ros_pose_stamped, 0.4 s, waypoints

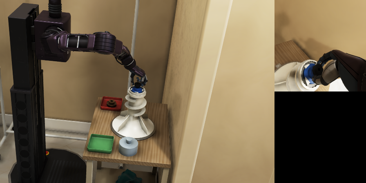R 501 -63 283, -1 0 -100, 99 10 -1, 35, tips 13 16 104, 20 63 105, 6 64 106, -9 33 55, -18 33 50. Base. Camera 472 -1764 1208, 2 87 -50, 99 4 10
pose: {position: {x: 0.5014, y: -0.0630, z: 0.2831}, orientation: {x: -0.671, y: -0.742, z: 0.005, w: 0.005}}
gripper: {position: 0.0350}
thumb: {thumb_x: 0.0127, thumb_y: 0.0159, thumb_z: 0.1045}
index: {index_x: 0.0200, index_y: 0.0631, index_z: 0.1054}
middle: {middle_x: 0.0056, middle_y: 0.0638, middle_z: 0.1056}
ring: {ring_x: -0.0086, ring_y: 0.0334, ring_z: 0.0548}
little: {little_x: -0.0179, little_y: 0.0329, little_z: 0.0496}
base: {forward: 0.0000, left: 0.0000, turn_left: 0.000}

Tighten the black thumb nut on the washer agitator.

pose: {position: {x: 0.5020, y: -0.0637, z: 0.2837}, orientation: {x: -0.459, y: -0.889, z: 0.002, w: 0.005}}
gripper: {position: 0.0125}
thumb: {thumb_x: 0.0139, thumb_y: 0.0326, thumb_z: 0.1015}
index: {index_x: 0.0188, index_y: 0.0541, index_z: 0.1045}
middle: {middle_x: 0.0055, middle_y: 0.0541, middle_z: 0.1035}
ring: {ring_x: -0.0086, ring_y: 0.0334, ring_z: 0.0545}
little: {little_x: -0.0179, little_y: 0.0330, little_z: 0.0492}
